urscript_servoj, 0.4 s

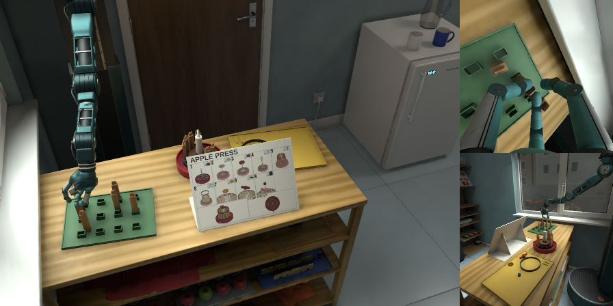R joints 12 46 36 -4 -51 137, 633 -199 126, -11 -49 -87, -90 -33 30, 16, tips 0 -16 153, 14 8 152, -14 8 153. Torso joints 795. Base. Camera 1909 -59 1344, -71 26 -65, 35 94 -1
servoj([0.2100, 0.8069, 0.6226, -0.0725, -0.8851, 2.3910])
rq_move(227)
set_thumb([0.000, -0.016, 0.153])
set_index([0.014, 0.008, 0.152])
set_middle([-0.014, 0.008, 0.153])
set_torso([0.795])
set_base([0.000, 0.000, 0.0000])

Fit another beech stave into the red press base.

servoj([0.2112, 0.8195, 0.5738, -0.0720, -0.8465, 2.3906])
rq_move(231)
set_thumb([0.000, -0.014, 0.153])
set_index([0.012, 0.007, 0.152])
set_middle([-0.012, 0.007, 0.153])
set_base([0.000, 0.000, -0.0004])
